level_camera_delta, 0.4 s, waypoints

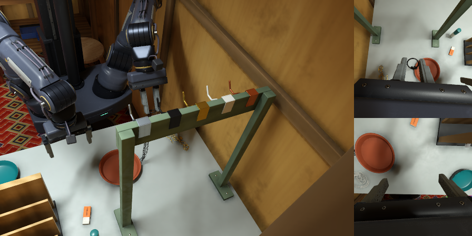R -234 771 524, 0 100 0, -84 0 -54, 110. L 12 646 605, 24 84 -49, -91 1 -42, 26. Camera 973, 11 74 66, 99 -14 0

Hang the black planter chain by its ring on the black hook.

R500500500500500500500 L491346437466498486494
